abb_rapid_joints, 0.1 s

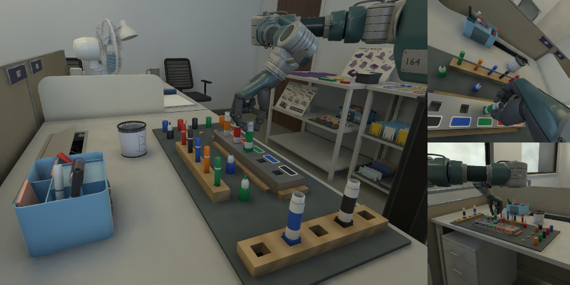R joints 86 48 -97 121 -131 89 -81, 505 -132 111, -5 0 -100, 92 -39 -5, 14, tips 15 33 126, 22 62 124, 3 62 122, -10 40 66, -22 39 59. Torso joints 623. Base. Camera 840 393 304, -38 -85 -36, -92 40 3
MoveAbsJ [86.3,47.5,-97.0,120.7,-131.1,88.9,-80.8], vmax, fine, tool0;
g_MoveTo 14.4;
Set_thumb [15.1,32.8,125.8];
Set_index [21.9,62.2,123.9];
Set_middle [3.3,62.1,122.1];
Set_ring [-10.0,40.1,66.0];
Set_little [-21.5,39.4,59.4];
Set_torso [622.6];
Set_base [0.0,0.0,0.0];

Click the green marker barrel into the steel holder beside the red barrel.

MoveAbsJ [86.2,47.6,-97.1,121.0,-131.2,88.9,-80.6], vmax, fine, tool0;
g_MoveTo 18.6;
Set_thumb [15.1,31.4,124.8];
Set_index [21.9,65.2,123.9];
Set_middle [3.3,64.4,122.2];
Set_little [-21.3,39.4,59.5];
Set_base [-0.1,-0.2,0.0];
